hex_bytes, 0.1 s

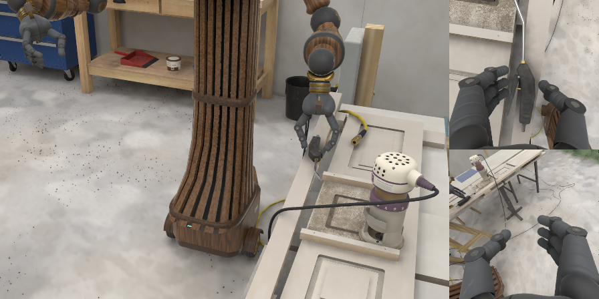R -497 492 1491, 53 52 -67, -83 17 -53, 46, tips 0 -32 145, 23 31 147, 0 31 147, -23 31 147. L 282 690 1348, -1 95 -32, -96 8 25, 51, tips 0 35 145, 23 -34 147, 0 -34 147, -23 -34 147. Camera 1611, 1 47 88, 100 -3 0

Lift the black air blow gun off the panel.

800800800800800800A1E8008008008008008008008008008008008007FD7FE84C800800800A668008618198007D680D8007D680D8007D680D
